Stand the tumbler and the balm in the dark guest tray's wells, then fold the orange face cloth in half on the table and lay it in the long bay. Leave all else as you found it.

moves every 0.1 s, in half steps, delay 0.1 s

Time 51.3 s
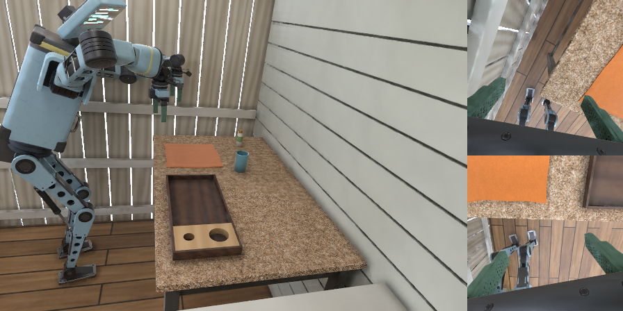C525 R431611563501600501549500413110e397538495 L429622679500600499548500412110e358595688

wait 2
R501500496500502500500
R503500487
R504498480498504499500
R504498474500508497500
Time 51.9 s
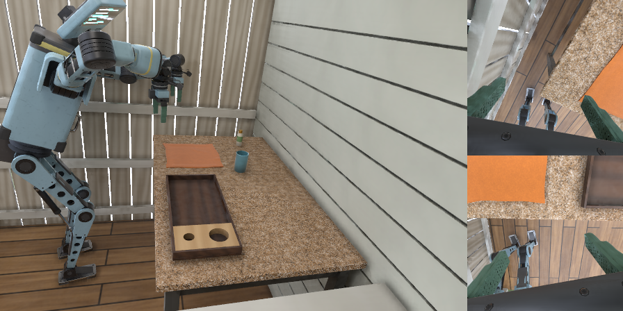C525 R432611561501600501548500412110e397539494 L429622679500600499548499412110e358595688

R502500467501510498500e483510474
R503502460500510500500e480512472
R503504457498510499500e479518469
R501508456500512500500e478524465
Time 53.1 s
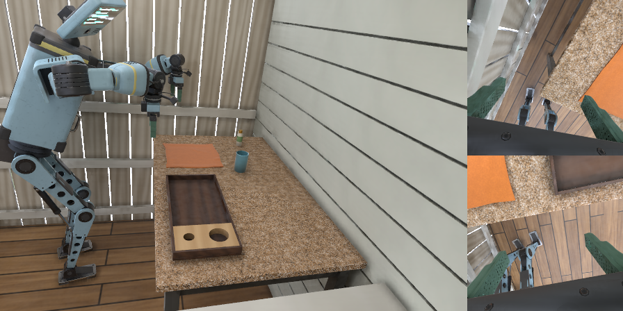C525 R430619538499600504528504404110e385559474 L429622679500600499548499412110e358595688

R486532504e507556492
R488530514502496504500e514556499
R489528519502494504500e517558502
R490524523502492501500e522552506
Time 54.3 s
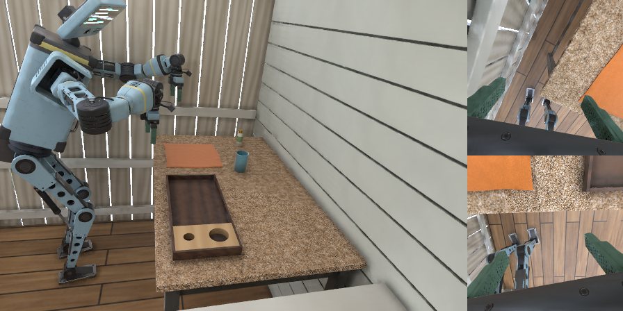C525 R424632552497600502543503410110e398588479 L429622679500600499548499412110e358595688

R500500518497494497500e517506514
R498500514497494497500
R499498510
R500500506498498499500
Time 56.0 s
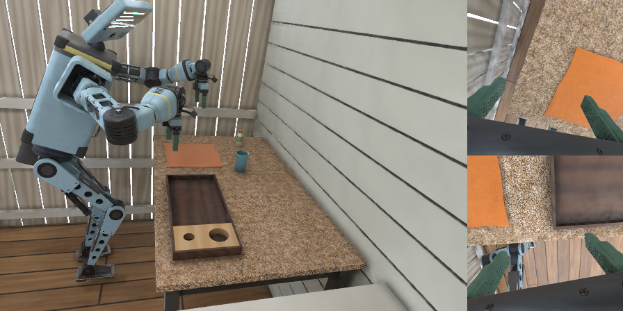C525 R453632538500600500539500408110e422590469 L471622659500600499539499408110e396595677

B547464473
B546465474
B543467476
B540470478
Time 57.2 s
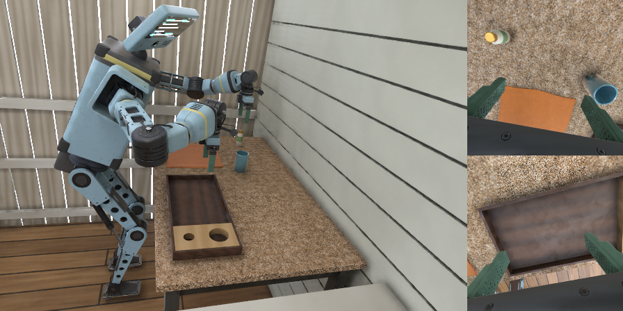C525 R491632506500600500524500403110e452590441 L527622623499600499524500403110e460595650

hold
hold
hold
hold
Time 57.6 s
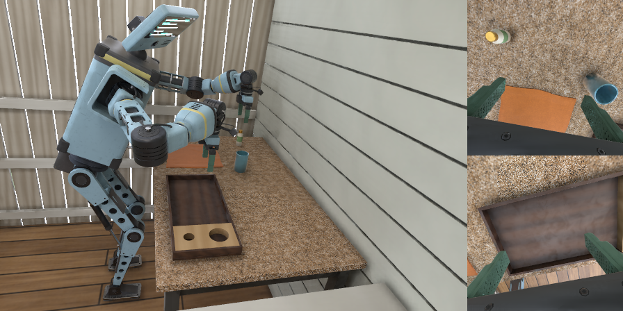C525 R491632506500600500524500403110e451590441 L527622623500600499524500403110e460595650

R505502512500500500485 L499504507500500500460
R515504529 L501508514500500500460
R528506553 L503510521500500500460e496498520
R537508573 L502512525500500500471e496494526
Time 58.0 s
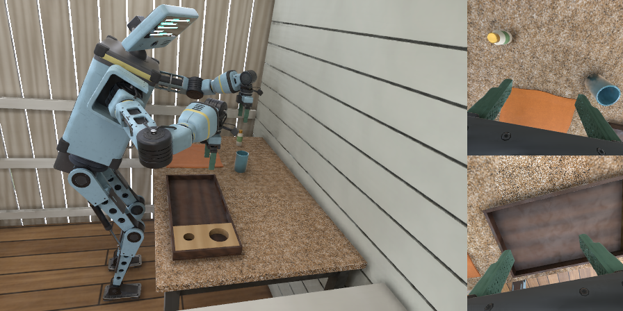C525 R493633510500600500524500403095e455592443 L527623625500600499524499403085e460595651

R543510585 L502518534e492498530
R544510589e573516575 L501522541e491500535
R544512589e566494574 L502524547
R544510589e560488574 L502524549
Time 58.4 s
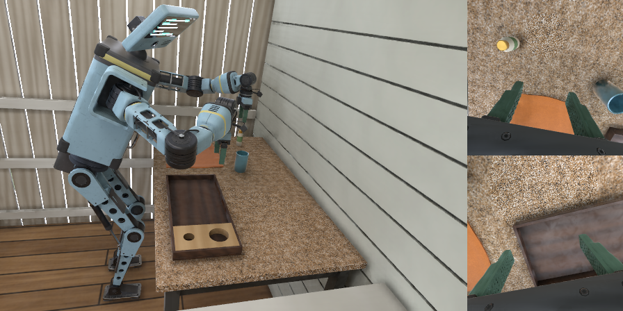C525 R503635529499600500524500403095e471599458 L527627633500600500524500403063e458595657

R544510589 L502526549
R544510589 L502526549
R546510588 L503524548
R546510588 L502526547
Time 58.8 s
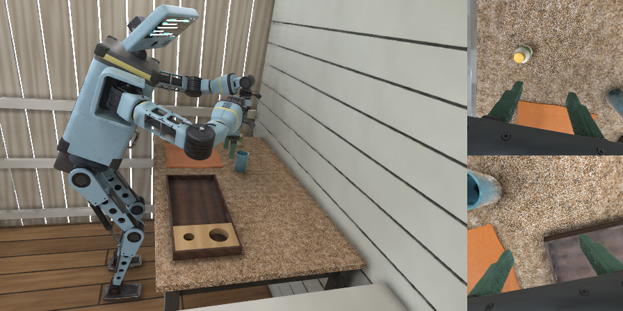C525 R513637549499600500524500403095e483598477 L528633644500600499524499403063e456597663

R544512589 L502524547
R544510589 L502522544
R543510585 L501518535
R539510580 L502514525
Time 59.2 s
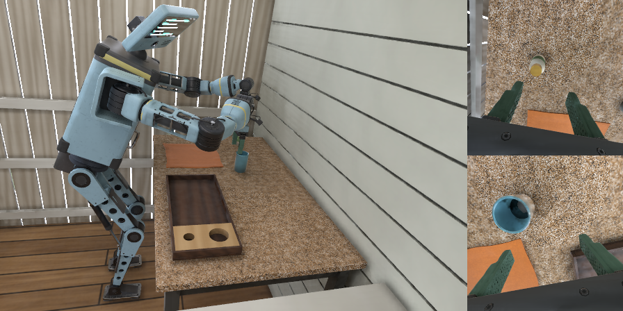C525 R522640568499600500524500403095e490599497 L528638653500600499524499403063e454599667

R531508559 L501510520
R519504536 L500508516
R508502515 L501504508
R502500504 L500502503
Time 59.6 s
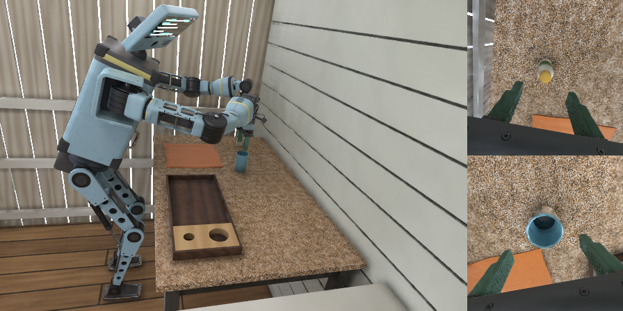C525 R528641580499600500524500403095e492598512 L529640658500600499524499403063e453599669

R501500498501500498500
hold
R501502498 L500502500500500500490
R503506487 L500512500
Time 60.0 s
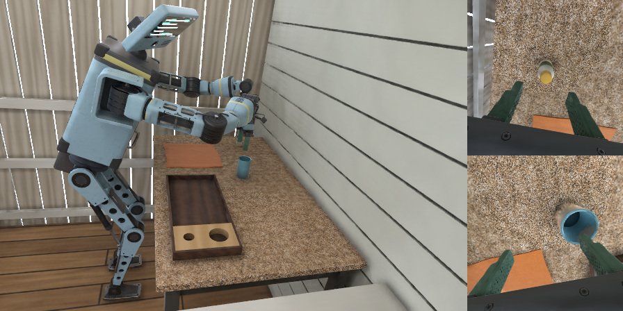C525 R528641580500600500524500403095e492598513 L529641658500600499524499403063e453599669

R509512471 L503524500
R514518457e498502463 L503540500
R516522448500500500490 L504552498
R515530449 L503558500
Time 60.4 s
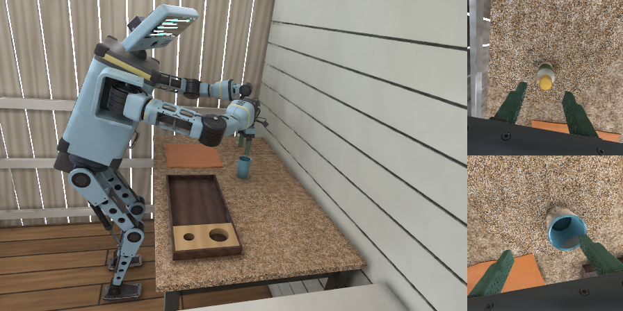C525 R531644572500600500524500403094e492599508 L529647658500600499524499403053e453601668

R513542458 L504558501
R507554477 L504558501
R501562493 L504556501
R500554500 L503544503
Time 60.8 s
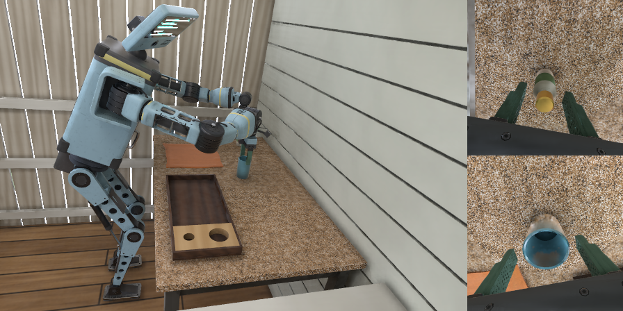C525 R533654565500600500524500403085e490603501 L530660658500600499524499403053e453606665

R500538500500500500471 L502532501501500498471
R500522500 L501516498
R500510500 L501506498
hold
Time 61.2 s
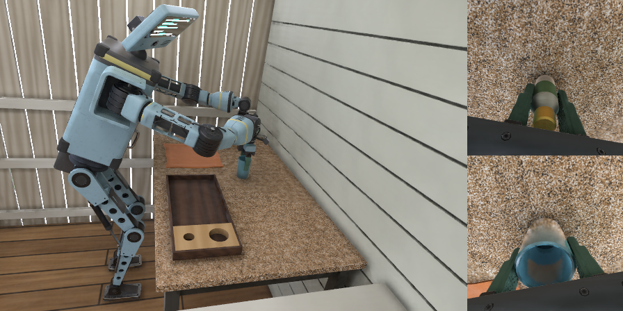C525 R533662565500600500524500403063e489607502 L530666658500600500524500403032e453608663

L500502500
hold
R500502500500500500490
R500500500 L500498500
R500486500 L500484500
R500464500 L502464501
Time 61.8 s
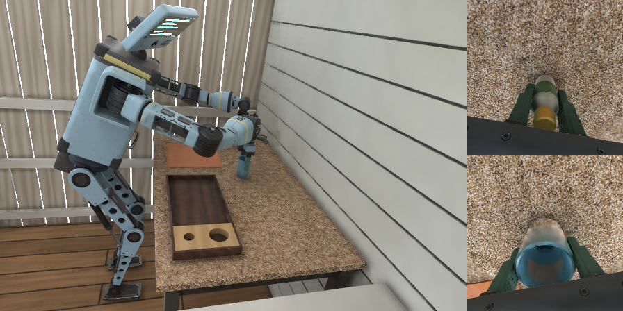C525 R533661565500600500524500403063e489607502 L530666658500600500524500403032e453608663

R502430501e510464495 L500432500
R500406500e513452498 L498408499e505460518
R500396500e511450499 L499398502e508450515
R499400502 L499400502
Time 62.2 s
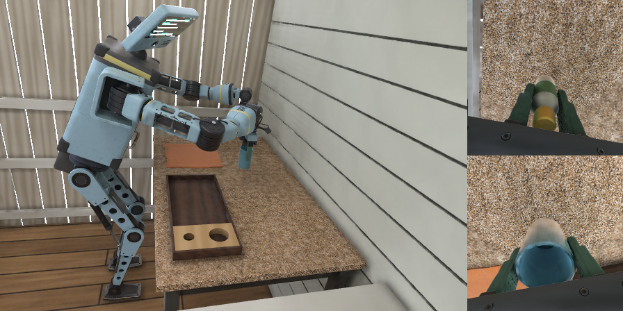C525 R533645565500600500524500403063e490601501 L530650658501600500524500403032e453604666

R499426502 L498428499
R502452501 L500452500
R500478500 L500478500
R500492500 L501492498
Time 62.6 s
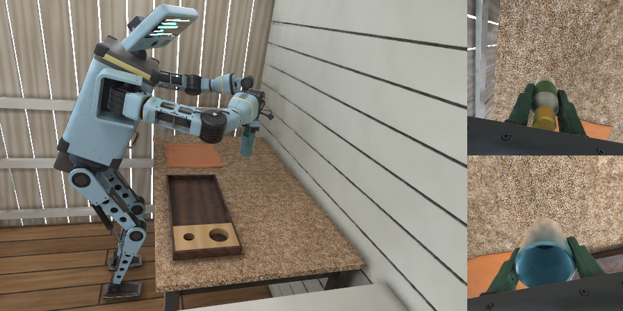C525 R533631565500600500524500403063e492593502 L530635658500600500524500403032e455596667

hold
hold
hold
B500498497
B500494492
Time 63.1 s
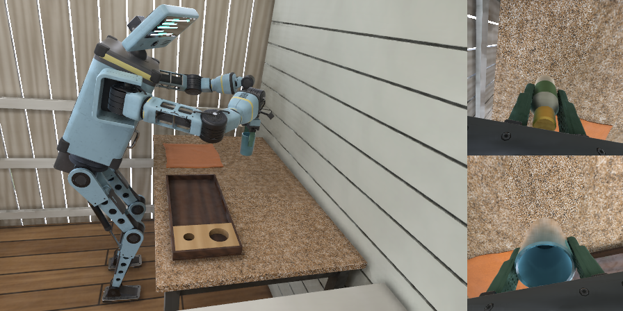C525 R533631565500600500524500403063e492592502 L530635658500600500524500403032e455595667

B501489485
B501484479
B501480474
B501476469
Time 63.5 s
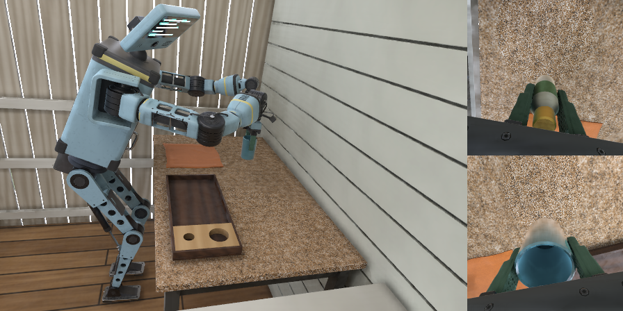C525 R534631552500600500519500402063e490592493 L536635645500600500519500402032e460595660

B501473464
B501470461
B501468457
B501466455
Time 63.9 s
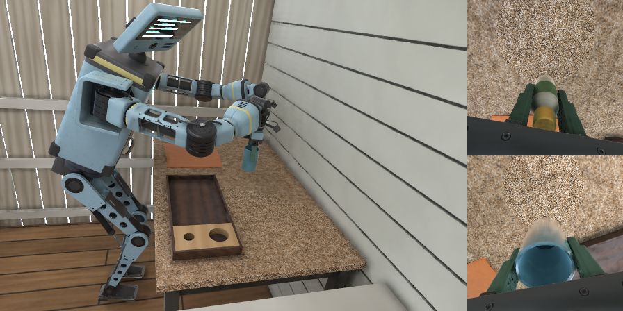C525 R534631523500600500508500400063e484592471 L547635615500600500508500400032e472595639

B501464453
B502463451
B502463451
B501464452
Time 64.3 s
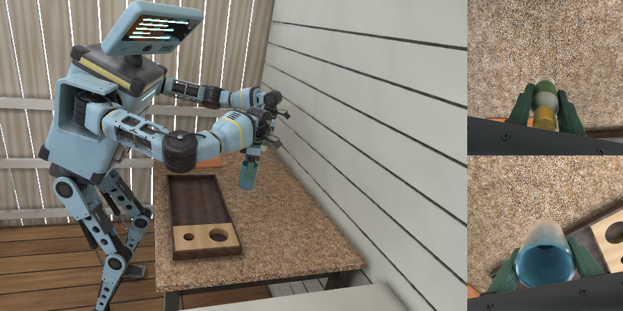C525 R529631485500600500493500400063e473592441 L556635574500600500493500400032e485595610

B501464452
B501466454
B501468457
B501470460
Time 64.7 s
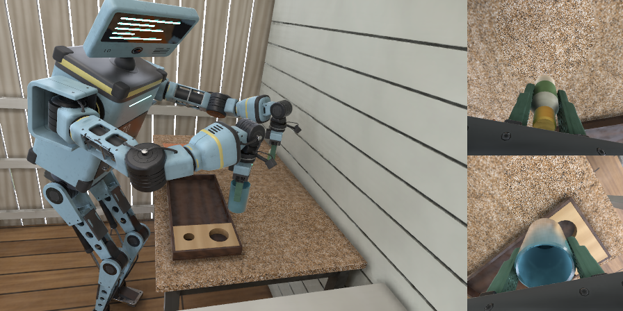C525 R519631450500600500479500402063e457592414 L558635534500600500479500402032e494595579

B501473464
B501476469
B501480474
B501485479
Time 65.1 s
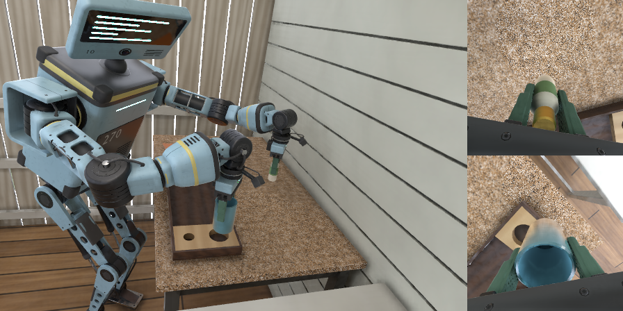C525 R509631425500600500469500405063e442592395 L556635504500600500469500405032e497595555

B501489485
B501493491
L500500503
hold
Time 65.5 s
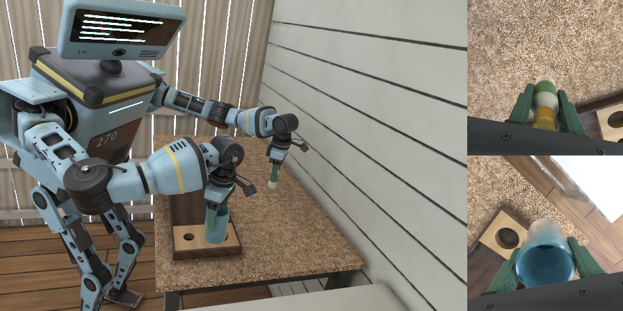C525 R504631415500600500465500406063e435592387 L555635493500600500465500406032e498595544

hold
hold
hold
hold
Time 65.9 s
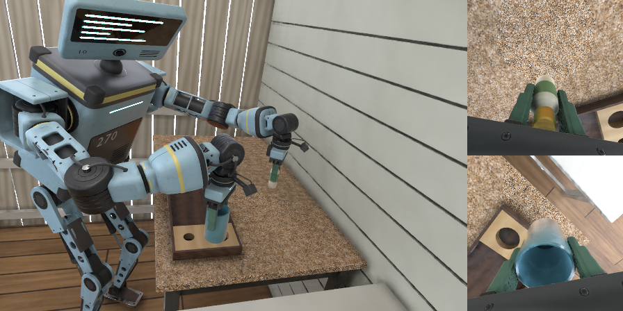C525 R505631416500600500465500406063e435592387 L555635494500600500465500406032e498595544

hold
hold
R502504513
R506508529
R512516556
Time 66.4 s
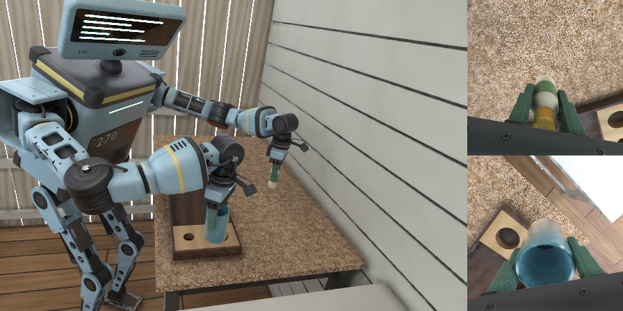C525 R505631417500600500465500406063e435593387 L555635494500600500465500406032e498595544

R518524577
R520530587
R520532587
R515540571
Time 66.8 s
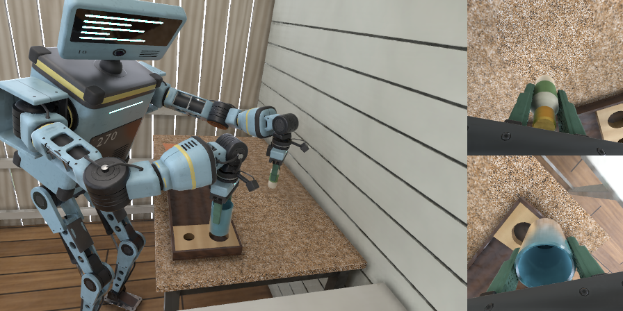C525 R508636432500600500465500406063e442596396 L555635494500600500465500406032e498595544

R512546550
R508542528
R502534510e500510506
R499518502
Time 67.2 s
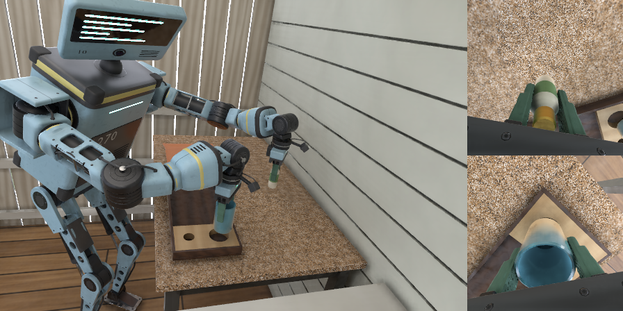C525 R511646444499600500465500406063e446600405 L555635494500600500465500406032e498595544

hold
R500498500500498500500
hold
hold
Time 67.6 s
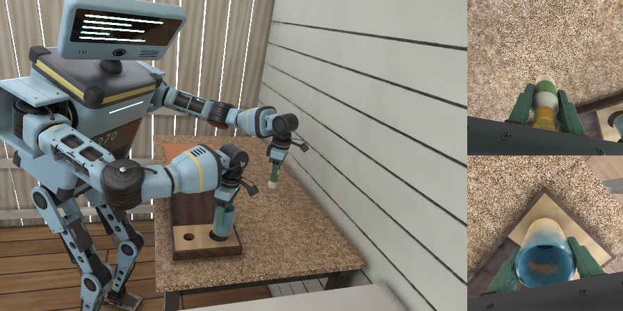C525 R511648444500600500465500406063e445601404 L555635494500600500465500406032e498595544

R493508502
R485520502
R487528502
R494528500
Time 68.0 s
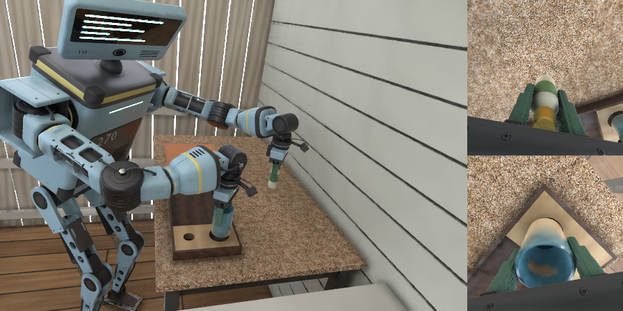C525 R509650444500600500465500406063e445602404 L555635494500600500465500406032e498595544

R498528499
R500530500
R500528500
R500522500
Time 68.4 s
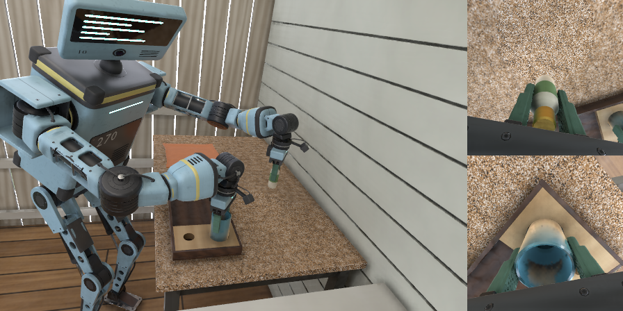C525 R509657444500600500465500406063e444606404 L555635494500600500465500406032e498595544

R500512500
hold
hold
hold
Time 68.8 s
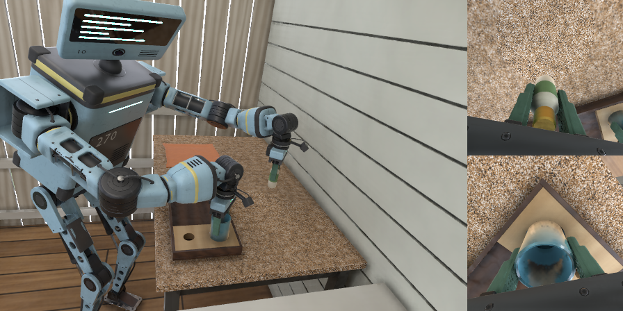C525 R509659444500600501466501406063e443607404 L555635494500600500465500406032e498595544

R500510500498500499524
hold
R500508500
hold
